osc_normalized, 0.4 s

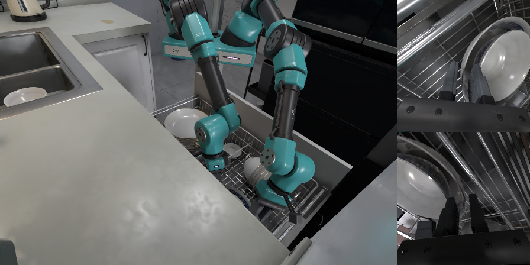R 764 124 105, 23 20 -95, -90 -32 -29, 20. L 856 271 93, 38 -35 -86, 6 -91 40, 20. Camera 1197 105 708, -73 -8 -68, -16 98 6

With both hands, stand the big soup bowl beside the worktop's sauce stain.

[0.043, 0.035, -0.160, 0.000, 0.000, 0.000, 0.57, 0.071, -0.057, -0.144, 0.000, 0.000, 0.000, 0.57]
